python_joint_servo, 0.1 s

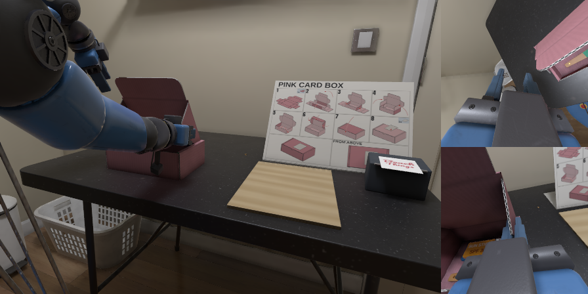R joints -19 -19 91 -112 -20 117, 497 -142 114, 99 2 -17, 2 -100 0, 6. L joints -30 -7 130 -30 -90 -33, 466 125 254, 65 21 -73, -57 -51 -65, 44. Torso joints 717. Base. Camera -117 -476 259, 90 35 -26, 36 -93 1
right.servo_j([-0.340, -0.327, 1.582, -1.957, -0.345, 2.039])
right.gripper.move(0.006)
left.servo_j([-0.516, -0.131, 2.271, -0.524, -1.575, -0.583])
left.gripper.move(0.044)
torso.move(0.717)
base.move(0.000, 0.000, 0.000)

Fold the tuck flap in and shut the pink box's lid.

right.servo_j([-0.341, -0.324, 1.579, -1.947, -0.348, 2.030])
right.gripper.move(0.000)
left.servo_j([-0.456, -0.044, 2.285, -0.401, -1.684, -0.872])
base.move(0.000, 0.000, 0.001)
